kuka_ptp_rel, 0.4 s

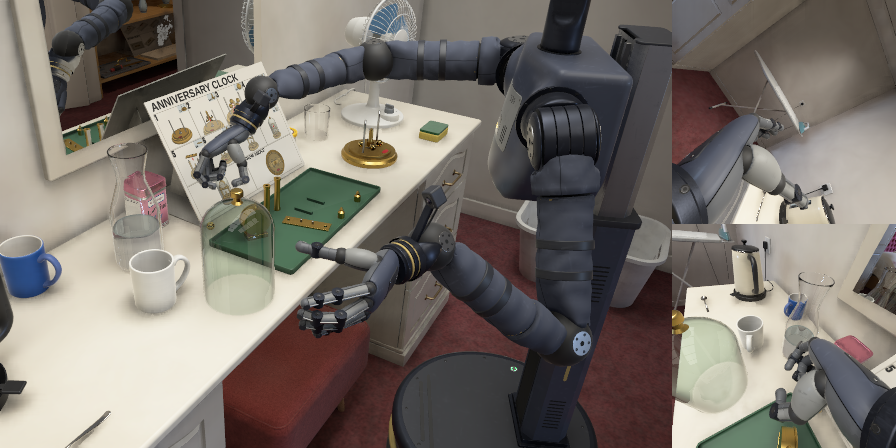R joints 85 9 -92 56 97 -41 30, 677 91 149, -20 44 -87, 93 37 -2, 18, tips 17 23 106, 18 68 108, 7 44 74, -10 40 66, -22 40 59. L joints -10 24 33 130 -20 -52 138, 447 562 290, 97 21 12, 19 -98 10, 96, tips 15 12 123, 21 -106 124, 4 -106 125, -13 -107 122, -28 -104 102. Torso joints 639. Camera 373 1229 762, 5 -86 -51, -99 -9 5

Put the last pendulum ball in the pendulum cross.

R: PTP_REL {A1 -0.37, A2 -4.08, A3 -0.44, A4 -7.68, A5 -1.03, A6 -4.56, A7 -16.92}
R: GRIP(13.7)
R: SET_thumb({thumb_x 1.0, thumb_y 3.4, thumb_z 0.1})
R: SET_index({index_x -1.0, index_y 0.7, index_z 0.1})
